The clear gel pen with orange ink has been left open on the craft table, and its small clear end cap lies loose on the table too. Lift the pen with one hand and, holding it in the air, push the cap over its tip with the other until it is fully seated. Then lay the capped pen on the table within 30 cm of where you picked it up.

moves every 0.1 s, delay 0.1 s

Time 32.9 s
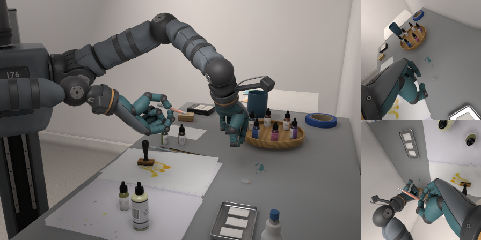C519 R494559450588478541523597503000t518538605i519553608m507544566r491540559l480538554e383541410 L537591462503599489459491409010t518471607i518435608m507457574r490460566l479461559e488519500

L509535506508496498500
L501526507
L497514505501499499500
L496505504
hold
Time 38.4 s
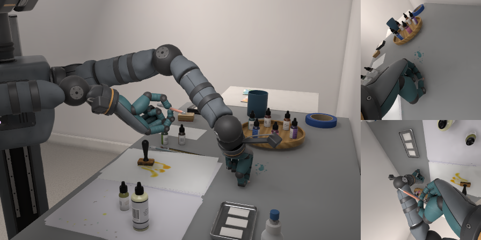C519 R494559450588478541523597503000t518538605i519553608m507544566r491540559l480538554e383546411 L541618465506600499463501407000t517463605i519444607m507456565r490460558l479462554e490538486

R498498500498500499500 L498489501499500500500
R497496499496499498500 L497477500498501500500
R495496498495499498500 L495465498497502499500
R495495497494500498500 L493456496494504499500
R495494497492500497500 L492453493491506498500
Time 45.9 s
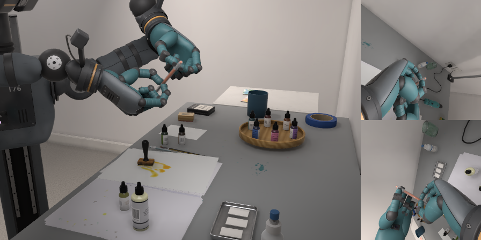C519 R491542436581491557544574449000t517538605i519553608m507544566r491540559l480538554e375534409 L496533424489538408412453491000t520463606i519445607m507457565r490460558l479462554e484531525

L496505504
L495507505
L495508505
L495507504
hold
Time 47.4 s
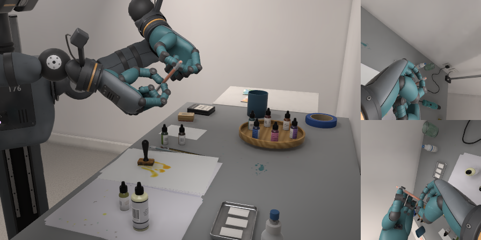C519 R491542435582491557544573448000t518538605i519553608m507544566r491540559l480538554e375534409 L496532424489536407411455493000t521463607i519445607m507457565r490460558l479462554e485533526

Rt501506497i501493497l499500500
Rt500499500i499500500l500501500
Rt500499500i500501500l501500500
Rt500498499i500502499l501500500
Rt500498499i500502499
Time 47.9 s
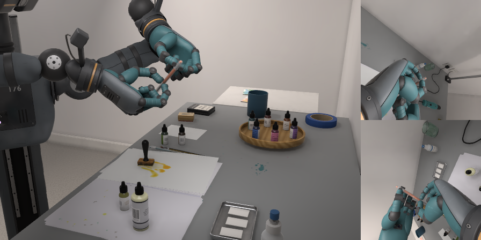C519 R491542436581491557544573448000t518536606i519555609m507544566r490540559l479538554e375534409 L496532423489536407411455493000t521463607i519445607m507457565r490460558l479462554e485533526

Rt499494500i499507499m500500501r500500501l500500501
Rt499489501i498514499m500500505r500500503l500500502
Rt499492501m500500506r500500504
Rt500496501i499506500m500500506r500500504l500501503
Rr499501503l500501503
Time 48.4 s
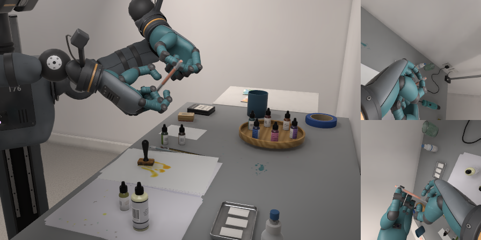C519 R491542436581491557544573449015t517526606i517569607m507543571r491540562l479538556e375534409 L496532423489536407411455493000t521463607i519445607m507457565r490460558l479462554e485533526

Ri500499501m500500502r500500502l500501503
Rr500500502
Rm500500501
hold
hold
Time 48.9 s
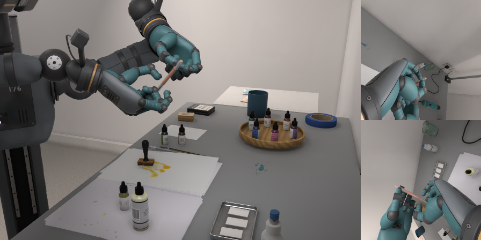C519 R491542436581491557544573448015t518526606i517568608m507543574r490540566l479539559e375534409 L496532423489536407411455493000t521463607i519445607m507457565r490460558l479462554e485533526

R494500498
R490501495
R488501493
R487501493 L500500501501500500500
R490500496 L505504501503499500500
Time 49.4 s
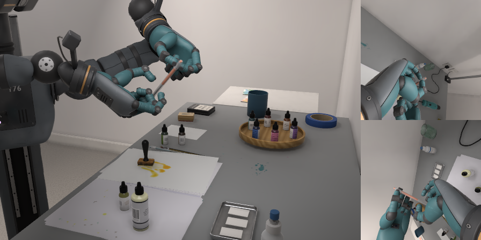C519 R487543433582491557544573448015t518526606i517568608m507543574r490540566l479539559e372534407 L496532423489536407411455493000t521463607i519445607m507457565r490460558l479462554e485533526

R495500498 L511509500505499500500
R497500499 L521517499510498499500
R496500499 L531524499514497499500
R494500498 L536528498516496499500
R494500498 L537529498517496499500
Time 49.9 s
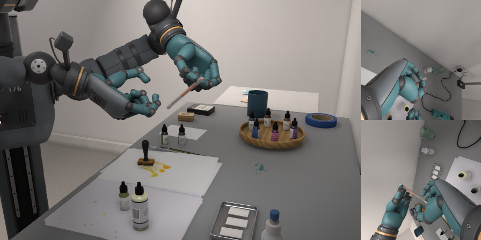C519 R485543432581491557544573449015t518526606i517568608m507543574r490540566l479539559e370535405 L509542423493552415411458482000t521463607i519445607m507457565r490460558l479462554e484530523

R494499498 L537529499518496498500
R494499498 L537530500518496498500
R494500499 L536530505517496498500
R494500499 L534530512516496498500
R494499498 L531530520515496498500
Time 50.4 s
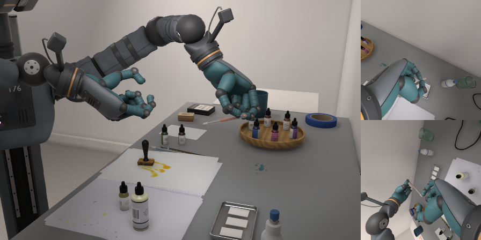C519 R482543430581491557544574449015t518526606i517568608m507543574r490540566l479539559e367535404 L530560424500578437412470463000t521463607i519445607m507457565r490460558l479462554e484522510

R494499498 L527530526514496497500
R494500499 L525529530514496497500
R494500499 L524529531514496497500
R494500498 L524529531514496497500
R494500498 L524529531513496497500
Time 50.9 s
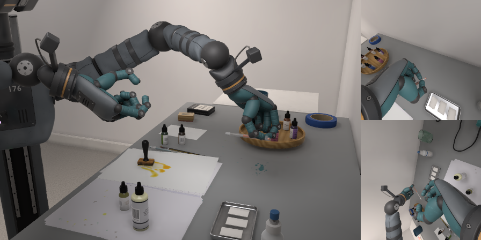C519 R480543429581491557544573448015t518526606i517568608m507543574r490540566l479539559e365535403 L546578440507592461414486451000t521463607i519445607m507457565r490460558l479462554e486525506

R494499498 L523529531513497497500
R494499498 L523531530513497497500
R494500498 L520535527511497498500
R494500499 L516539522509497498500
R494500499 L510541515
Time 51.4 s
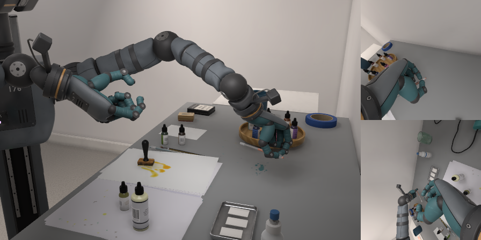C519 R478543427582491557544573448015t518526606i517568608m507543574r490540566l479539559e362536402 L560597456513598483417501445000t521463607i519445607m507457565r490460558l479462554e489531501

R494500499 L504540508502499499500
R495500499 L500533505
R496499499 L499525503
L498517501
L498510500
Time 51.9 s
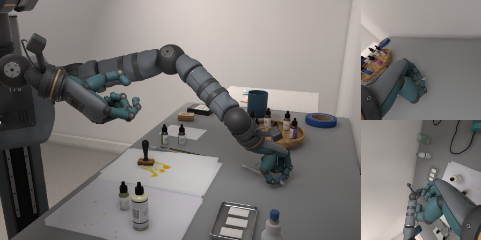C519 R476543426581491557544573448015t518526606i517568608m507543574r490540566l479539559e360536401 L562616460514598487418504443000t521463607i519445607m507457565r490460558l479462554e491539496

R498500501
L498501501
hold
hold
Lt500488493i502511493
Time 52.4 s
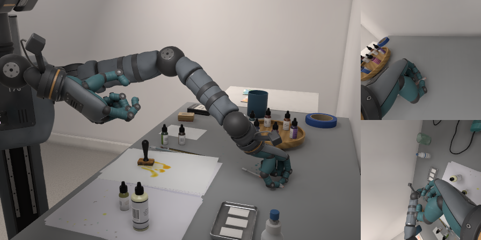C519 R475543426581491557544573448015t518526606i517568608m507543574r490540566l479539559e360536401 L562617460514598487418505444000t521463606i519445607m507457565r490460558l479462554e492540495

Lt501500500i500501500
Lt500501500i500499500
Lt500502500i499499500
Lt499502500i499498500
Lt499503500i499497500
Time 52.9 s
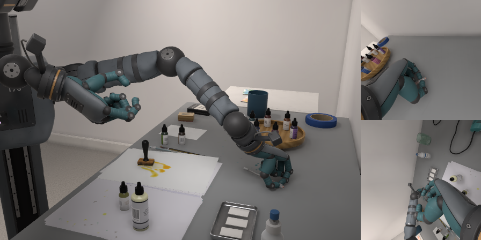C519 R476543426581491557544573449015t518526606i517568608m507543574r490540566l479539559e360536401 L562617460514598487418505444000t521465606i519444607m507457565r490460558l479462554e492540495

Lt498509500i498490500m500500503r500500502l500500502
Lt497512502i499489500m500500506r500500504l500500503
Lt496513503m500500506
Lt496509501i500497500m500500505r500500502
Lt496507501m499500504r500500502l501500501
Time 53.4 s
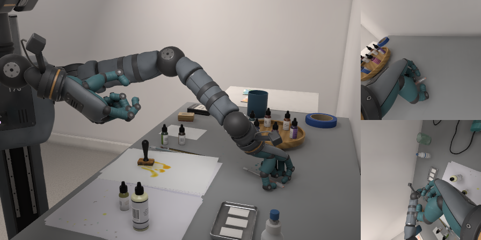C519 R476543426581491557544573448015t518526606i517568608m507543574r490540566l479539559e360536401 L562617460514598487418504443016t518475606i518432607m507457571r490460562l479462557e492540495

Lt497504500r500500502l500500501
Lr500500502
Lt498501500r500500502l500499501
Lt498500500r500500502
Lr500500502
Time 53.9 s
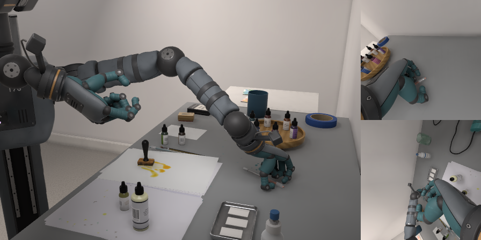C519 R476543426581491557544573448015t518526606i517568608m507543574r490540566l479539559e360536401 L562617460514598487418504443019t516478605i518432607m506457574r490460564l479462558e492540495

Lt499499501l500499501
Lt499499501
Lt500498501
L498499502
L499496502t500498501
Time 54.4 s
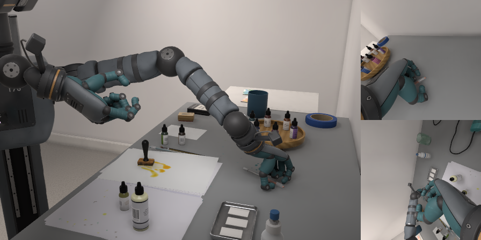C519 R475543426581491557544573448015t518526606i517568608m507543574r490540566l479539559e360536401 L562617459514598487418504443016t516476605i518432607m506457574r490460566l478461559e492540495

L499490502t500499501
L497479501t501499501
L495470501t501499500
L492465503
L488463504
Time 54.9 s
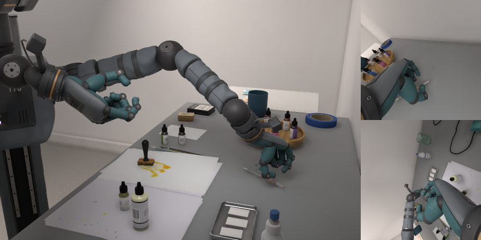C519 R476543426581491557544573449015t518526606i517568608m507543574r490540566l479539559e360536401 L561607460514598487418504444015t517474607i518432607m506457574r490460566l478461559e491537498

L486463505
L486467505e493486512
Re502497502 L489476504
L492485502
L496493501
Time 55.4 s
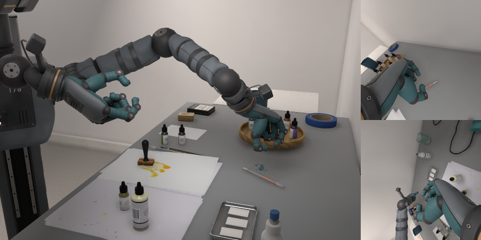C519 R476543426581491557544573448015t518526606i517568608m507543574r490540566l479539559e360536401 L555591462514598487418505444014t517474606i518432607m506457574r490460566l478461559e488529507

L498498501
hold
hold
hold
hold
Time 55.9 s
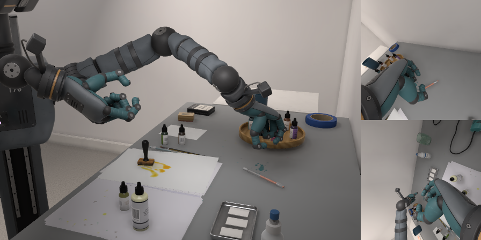C519 R476543426581491557544573448015t518526606i517568608m507543574r490540566l479539559e360535401 L555590462514598487418504443014t517474606i518432607m506457574r490460566l478461559e487528508

hold
hold
hold
hold
hold
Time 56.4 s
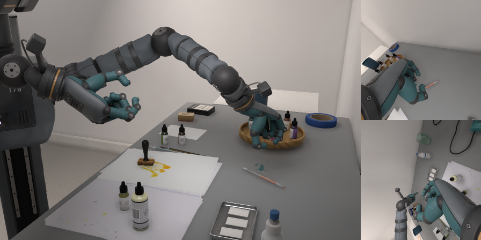C519 R476543426581491557544573448015t518526606i517568608m507543574r490540566l479539559e360535401 L555590462514598487418504443014t517474606i518432607m506457574r490460566l478461559e487528508

hold
hold
hold
hold
hold
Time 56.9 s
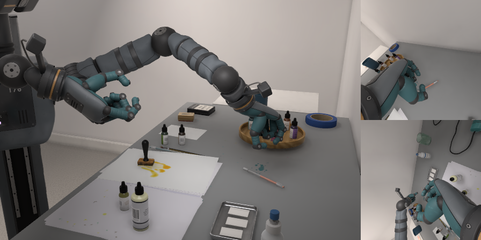C519 R476543426581491557544573448015t518526606i517568608m507543574r490540566l479539559e360535401 L555590462514598487418504443014t517474606i518432607m506457574r490460566l478461559e487528508

done
